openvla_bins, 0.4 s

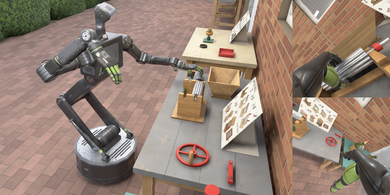R -179 -98 1304, -2 87 49, 86 27 -44, 96, tips 15 -12 123, 21 106 124, 4 106 125, -13 107 122, -28 104 102. L 410 -165 2092, 57 76 32, -79 39 48, 55, tips 15 -9 124, 21 -79 125, 4 -80 126, -12 -82 122, -28 -83 110. Base. Camera 925, 2 -87 -49

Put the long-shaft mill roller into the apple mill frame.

128 128 128 128 128 128 255 128 128 128 128 128 128 128 128 128 128 128 128 128 128 128 128 129 129 128 128 128 105 129 116 126 127 132 127 128 131 127 128 134 128 128 133 128 128 128 128
